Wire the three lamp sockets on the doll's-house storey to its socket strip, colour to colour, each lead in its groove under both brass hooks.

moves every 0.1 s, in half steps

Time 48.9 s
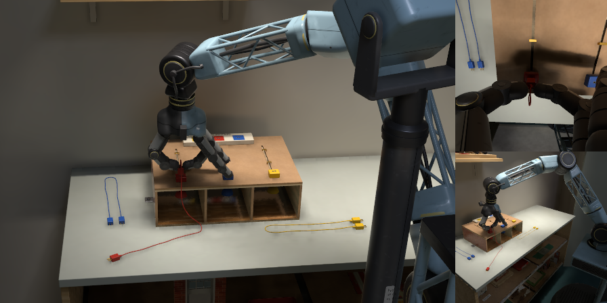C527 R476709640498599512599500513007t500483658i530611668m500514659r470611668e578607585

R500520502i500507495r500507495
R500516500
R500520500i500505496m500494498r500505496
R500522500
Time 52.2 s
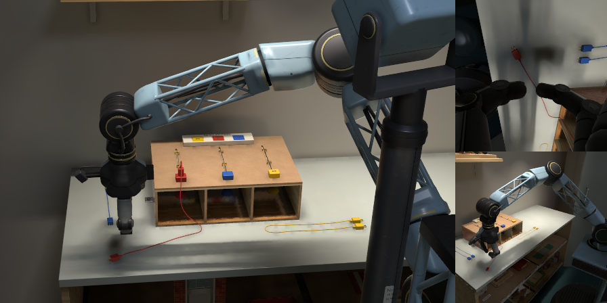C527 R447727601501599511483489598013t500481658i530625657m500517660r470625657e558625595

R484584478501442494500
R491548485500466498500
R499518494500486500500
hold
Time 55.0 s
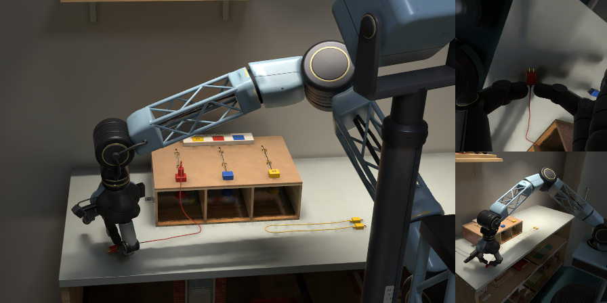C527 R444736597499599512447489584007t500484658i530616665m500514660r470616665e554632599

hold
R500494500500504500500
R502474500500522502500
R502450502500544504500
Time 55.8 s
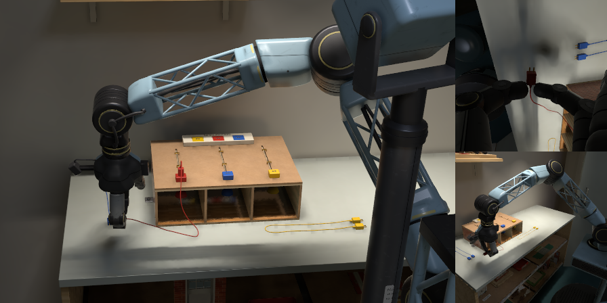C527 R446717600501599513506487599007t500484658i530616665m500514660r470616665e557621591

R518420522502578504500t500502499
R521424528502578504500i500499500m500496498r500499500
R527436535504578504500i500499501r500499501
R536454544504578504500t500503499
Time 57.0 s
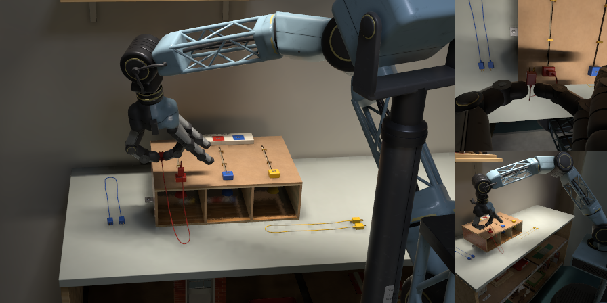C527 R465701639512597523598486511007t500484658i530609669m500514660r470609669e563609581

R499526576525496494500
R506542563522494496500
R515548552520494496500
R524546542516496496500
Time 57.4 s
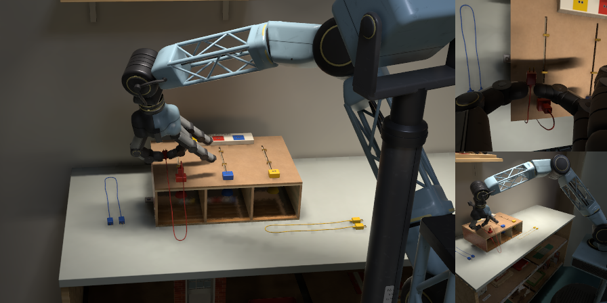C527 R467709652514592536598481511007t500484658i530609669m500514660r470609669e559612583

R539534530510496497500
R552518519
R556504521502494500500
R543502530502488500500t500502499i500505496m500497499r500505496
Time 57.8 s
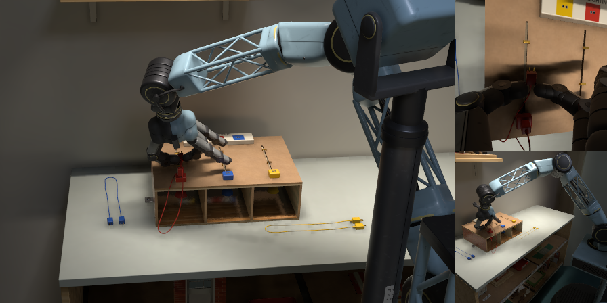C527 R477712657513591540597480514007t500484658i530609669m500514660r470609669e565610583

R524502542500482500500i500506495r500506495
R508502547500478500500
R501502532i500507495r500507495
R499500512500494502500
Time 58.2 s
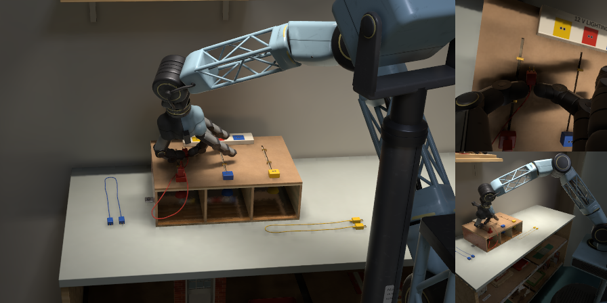C527 R478713665509591541595480525007t500484658i530612668m500514660r470612668e569611587

hold
hold
hold
hold
R500500500
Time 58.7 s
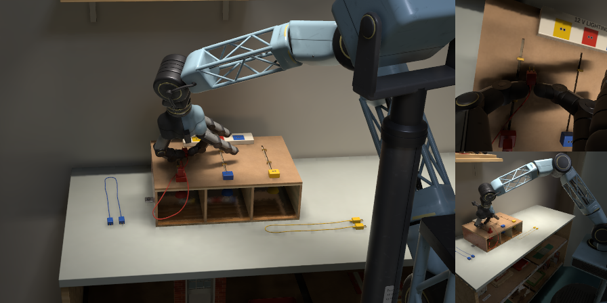C527 R478713665508591541595480525007t500484658i530616664m500514660r470616664e570611587

hold
R500502500
R500506500
R500510500
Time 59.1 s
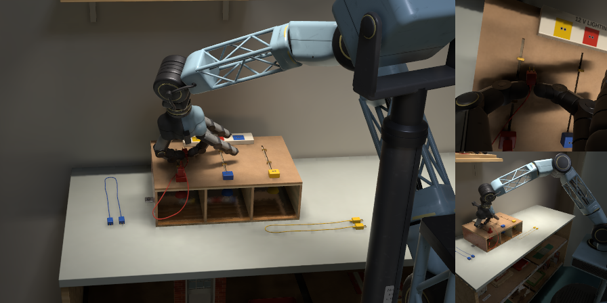C527 R478714665508591541595480525007t500484658i530616664m500514660r470616664e569611587

R500510500
R502508500
R500506500
R500504500
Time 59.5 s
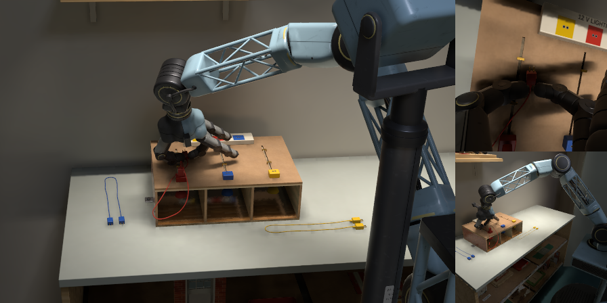C527 R478715665508591541595480525007t500484658i530616664m500514660r470616664e569612587

R500502500
R500502500
R500504500
R500504500
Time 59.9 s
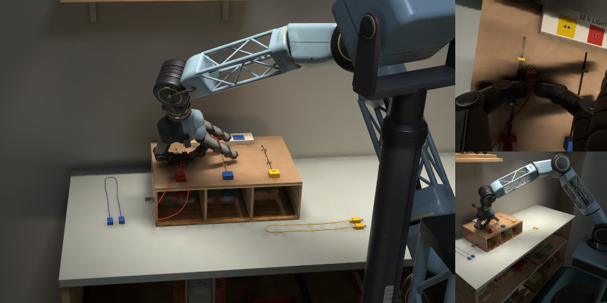C527 R478716665508591541595480525007t500484658i530616664m500514661r470616664e569612588

R500500500
hold
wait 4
R492498495500498498500
R485496493
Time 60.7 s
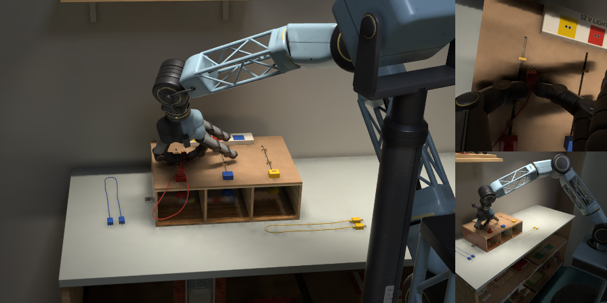C527 R477715665508591541594480526007t500484658i530616664m500514661r470616664e569612588

R473498489
R469500491
R465500491
R465500493
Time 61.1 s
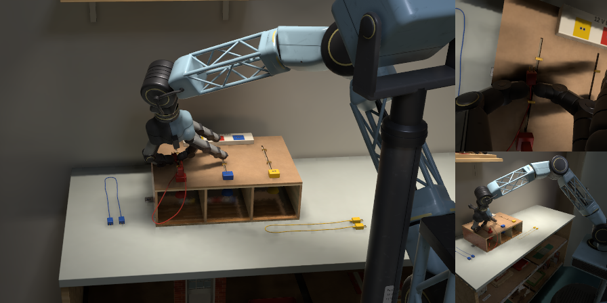C527 R471715663509591541594480526007t500484658i530616664m500514661r470616664e564614588

R468498503
R475500512
R484494517500510500500
R493488515502520500500
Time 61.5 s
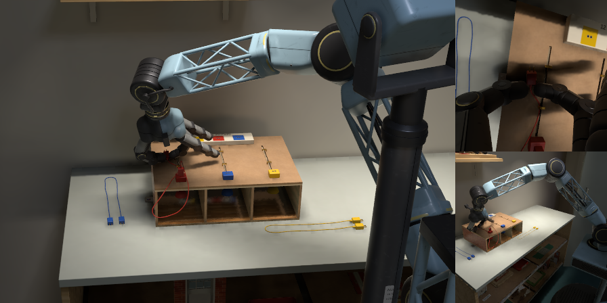C527 R466714665510591540595479522007t500484658i530616664m500514661r470616664e560618590

R496488522502524500500
R499492536500524500500
R498496548500524500500
R497500552500522500500
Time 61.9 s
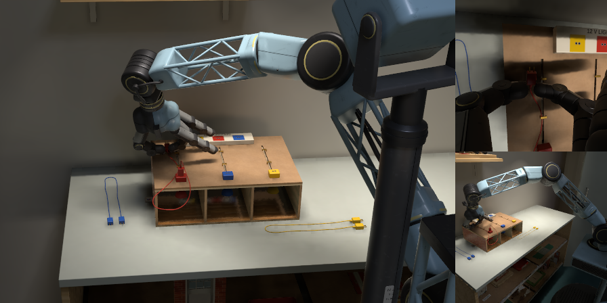C527 R465713672517591538598480505007t500484658i530616664m500514661r470616664e554623592

R498506544502514500500
R503510532502508500500
R510510517502504500500
R521508510
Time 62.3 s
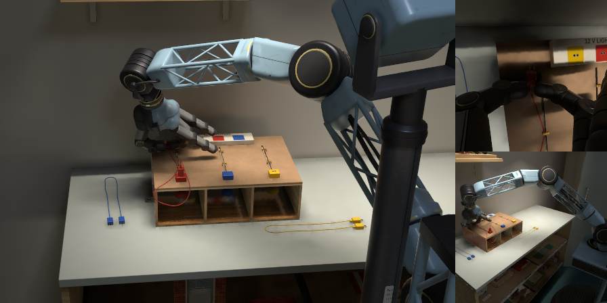C527 R466715678519591537598480499007t500484658i530616664m500514661r470616664e551629595

R528504507
R532500505
R530500503
R532500503
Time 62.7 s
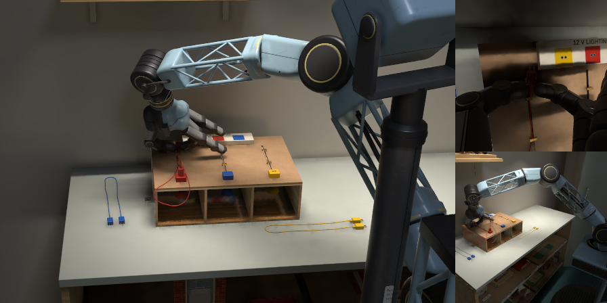C527 R473715679519591538598480499007t500484658i530616664m500514661r470616664e555626595

R532498503
R530498503
R522500504
hold
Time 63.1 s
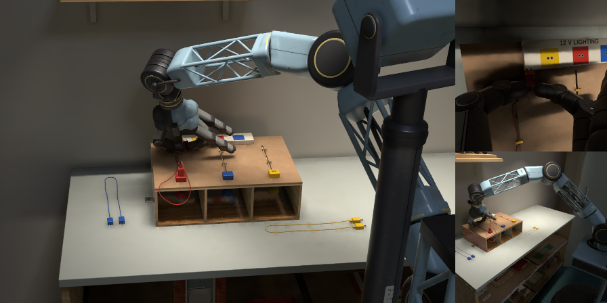C527 R478715680519591538598480499007t500483658i530616664m500514661r470616664e560623595

hold
hold
R522488498484498502500
R545478496469496507500
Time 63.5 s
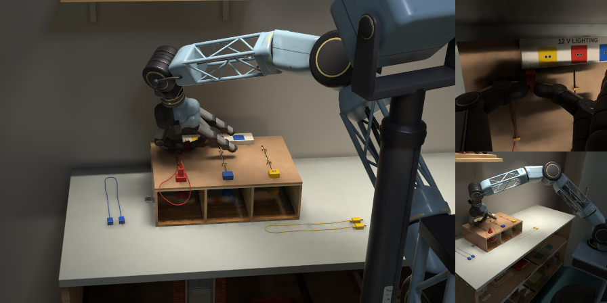C527 R480714679518593532598480501006t500484658i530616664m500513661r470616664e561623596

R566474502463496511500
R568482502461496510500m500496498
R566492506461496508500t500503498i500499500r500499500
R567500510461494508500i500499501r500499501e547528537
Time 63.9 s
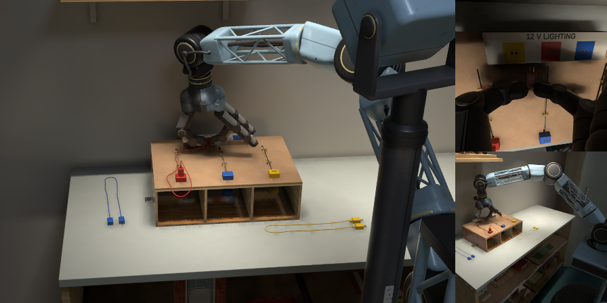C527 R493711680511599507599488508006t500484658i530615665m500513661r470615665e574625602

R565510512463494509500i500499501r500498501e541536538
R557518511465496507500i500496503r500496503
R537518510478498504500i500498501
R513508509r500496502
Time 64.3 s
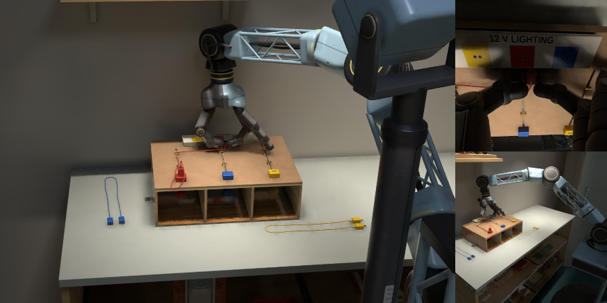C527 R503714682507599488599495513006t500484658i530610669m500513661r470612668e581632609

R500498504
R497500506500500500500t500502499i500506496
R499498506502500502500i500507495r500499501
R500492504503500506500i500507495r500500501
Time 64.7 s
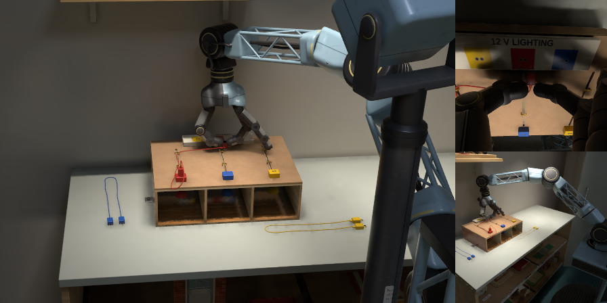C527 R502713683506599489599496513006t500484658i530612667m500513661r470609669e580633610

R502488504505500509500r500501500
R504490504505500509500
R502490504i500502498r500503498
R499490506506500503500
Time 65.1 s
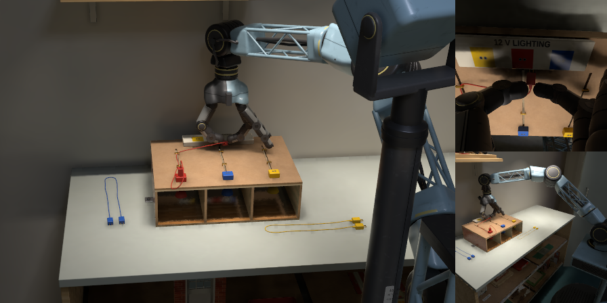C527 R503712683501600492599500513006t500484658i530615665m500513661r470611668e584631609

R497492508506500501500
R499492506506500501500r500503498
R499494506506500501500
R499494506506500501500r500503498
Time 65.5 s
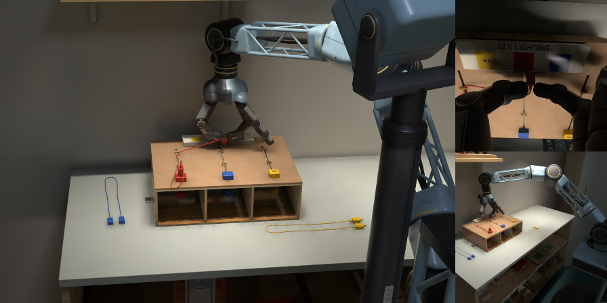C527 R502710685501600497599500513006t500484658i530611668m500513660r470615665e584629608

R499494508506500501500
R499496510506500501500
hold
R500496500
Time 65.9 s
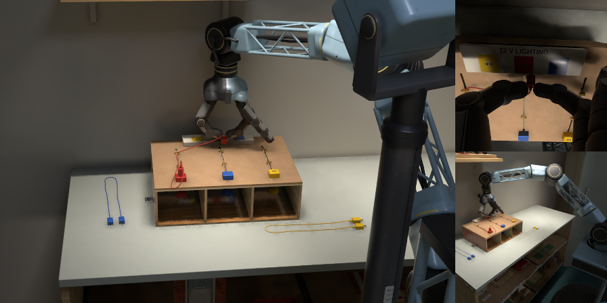C527 R502709686501600500599499513006t500484658i530611668m500513660r470615665e584628607

R500492498
R500488496
R502484496
R502484496
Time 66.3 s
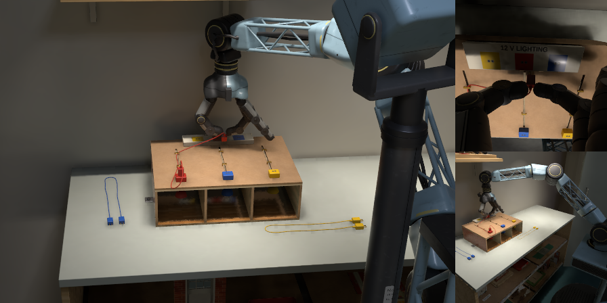C527 R502707686501600500599499513006t500484658i530611668m500513660r470615665e585627606

hold
R500496500
hold
hold
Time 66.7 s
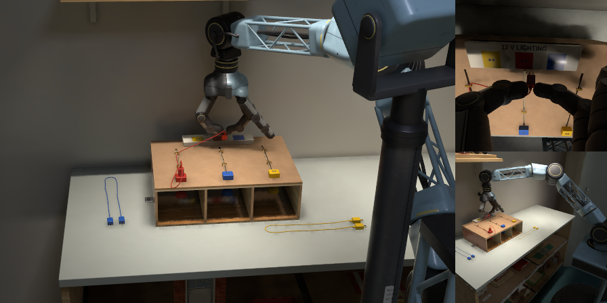C527 R502706686501600500599499513006t500484658i530611668m500513660r470615665e585627606

R491500509500500502500
R484502519
R480504522
R482502518502498500500
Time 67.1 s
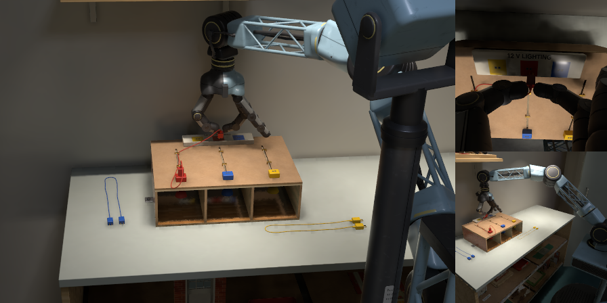C527 R499706689500600499599500513006t500484658i530611668m500513661r470615665e582630608

R491502511
R497502506
R500502500
R500502498
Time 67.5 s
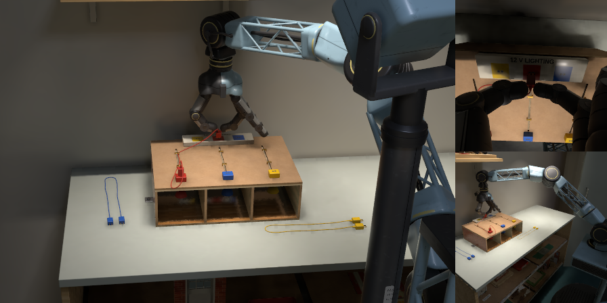C527 R498707690500600500599500513006t500484658i530611668m500513660r470615665e580632609

R500504498
R500504498
R500504500
R500502502
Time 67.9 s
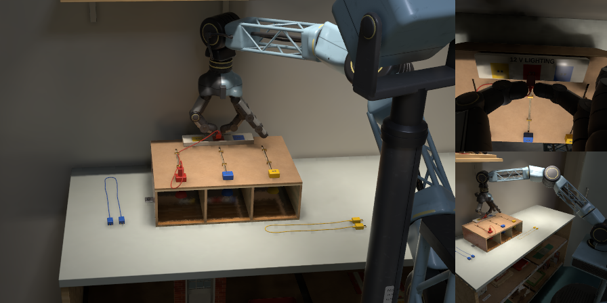C527 R498708690500600500599500513006t500484658i530611668m500513660r470615665e581632609

hold
R500500502
hold
hold
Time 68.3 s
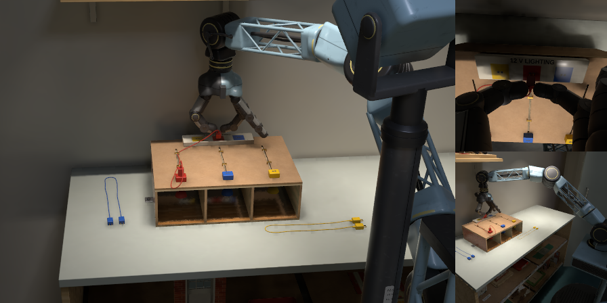C527 R498708690500600500599500513006t500483658i530611668m500513660r470615665e580632609

R500500502504500500500
R500500504510500501500
R502500504514500501500
R502502504514500503500
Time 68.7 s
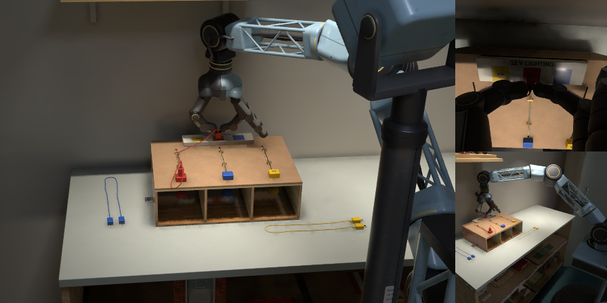C527 R498708691499600507599500514006t500483658i530611668m500513660r470615665e582629607

R499502506512502503500
R499504506512502501500
R497504506512500501500
R500504504514500501500
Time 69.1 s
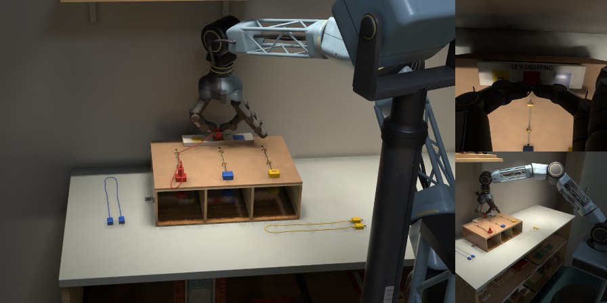C527 R498708693498599516599500513007t500483658i530611668m500513660r470615665e584625605

R499506506514500501500
R500506504512500501500
R500508504
R502510504t500503499
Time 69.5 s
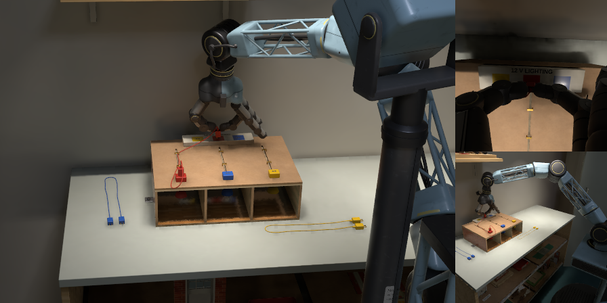C527 R498708693497597522599500513007t500483658i530611668m500513660r470615665e585622602

Ri500504497r500499500
Ri500503498
R500506500500500500500
Rr500503498
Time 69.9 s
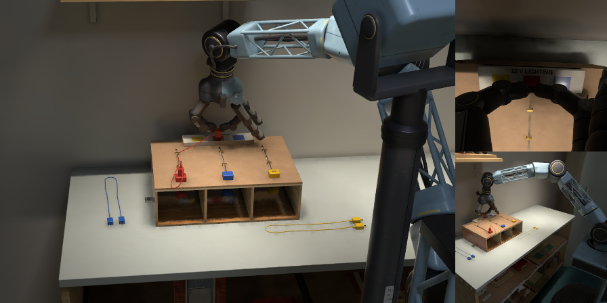C527 R498708694497597522599500513007t500483658i530614666m500513660r470609669e585622602

R500508500t500504498m500494498
R500510500500500498500i500502498r500506495
R500512500i500503498r500505496
R500514500500500496500
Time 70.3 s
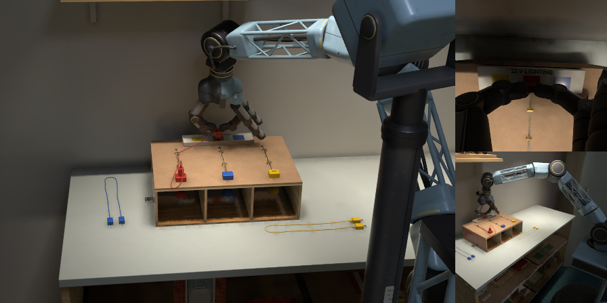C527 R498708694498597523599499513007t500483658i530613666m500513660r470612667e585622602

R500516500500500496500t500505498m500493497
R500518500501500494500m500492497
R500520500t500506498i500501499r500503498
R500518500499500494500m500491496r500502498
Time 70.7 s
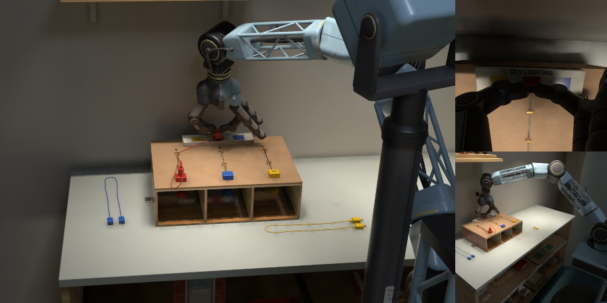C527 R498709694500597524599497513007t500483657i530614666m500514660r470614666e583623602

R502520500t500507497i500500499m500490495r500501499
R500522500500500496500i500501499m500489495
R502522498500500496500i500501499r500495503
R500524498
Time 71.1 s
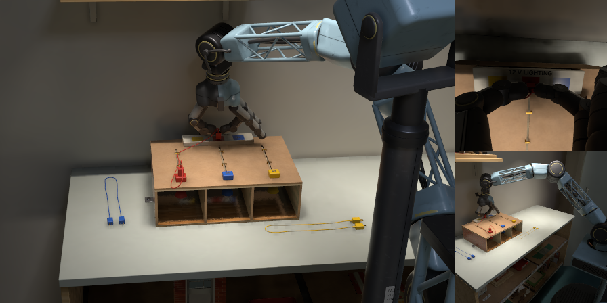C527 R498710694503597524599494513007t500484657i530610669m500514659r470613666e582623602

R500526498t500508497i500502498m500487494r500494504
Ri500502498m500486494r500493504
Rt500509497i500503498m500485494r500493504
Ri500503498m500484494r500494503
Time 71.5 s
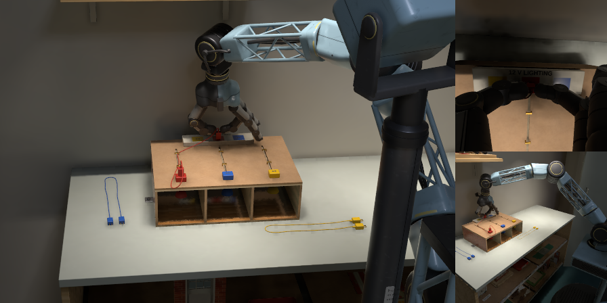C527 R498710694503597524599494513008t500484656i530607671m500515658r470604672e581623602

Rt500510496r500494503
R500522498m500483493r500495503
R500510498t500506498i500505496m500488496r500503498
R500498500t500499500i500513490m500498499r500516490
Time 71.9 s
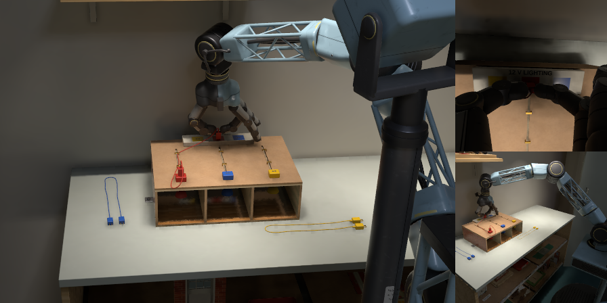C527 R498710694503597524599494513007t500484657i530608670m500514659r470602673e581623602

R500492500t500495501m500504501r500520486
R500488498t500497501m500503501r500516489
R500472496t500497501i500507494m500504502r500510492
R501458494m500501501r500506495e495482486
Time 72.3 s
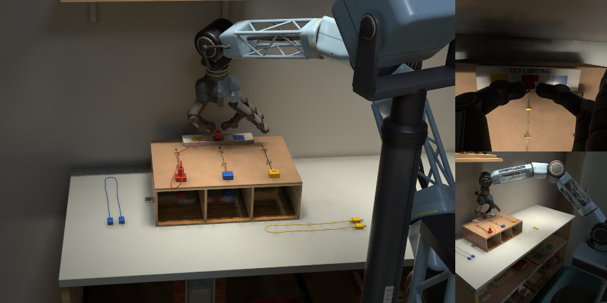C527 R498706693503597523599493513014t500480658i530616664m500517660r470621659e582623602

R501450488i500505496r500504497
R498454476500502502500r500503498
R482472452497520510500i500505496
R463488428494540522500i500505496
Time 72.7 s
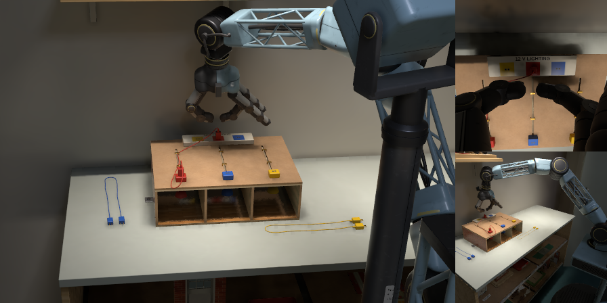C527 R496698686501597522600498504014t500480658i530621661m500517660r470625656e582617597

R443498404491556529500i500504496
R433498395489566533500
R423498398487572531500i500504496
R414500412485576527500i500503497
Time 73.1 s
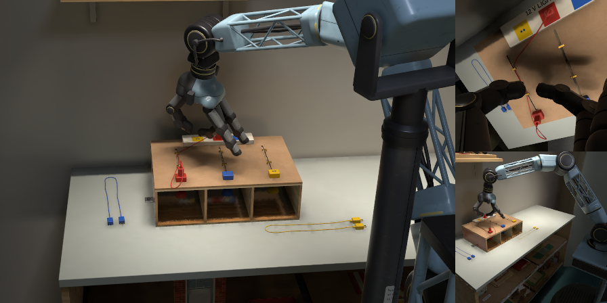C527 R481698666489598518589518457014t500480658i530621661m500517660r470625657e582609588

R406500427486576521500e439488468
R401498437485576515500
R401498443485578513500i500503497
R405500447485578513500
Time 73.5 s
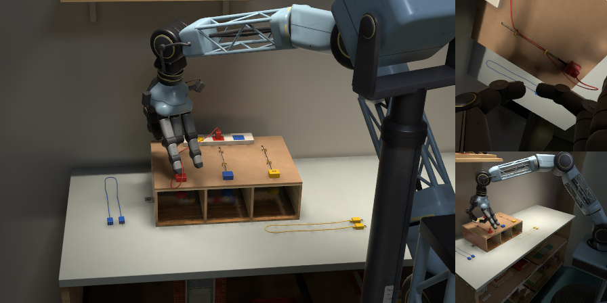C527 R461698653488598515550519415014t500480658i530619662m500517660r470625657e568608583

R412502452485580511500i500503497
R418506458485582509500i500503497
R429514469486582505500i500503497
R438518476486582503500i500503497
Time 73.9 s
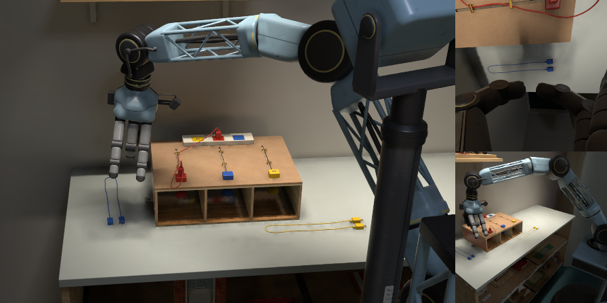C527 R445700645490599511494510401014t500480658i530617664m500517660r470625657e553613580

R446520481488582503500
R449522483488584503500
R455526486488580501500
R463532488488576501500i500506495e460544514
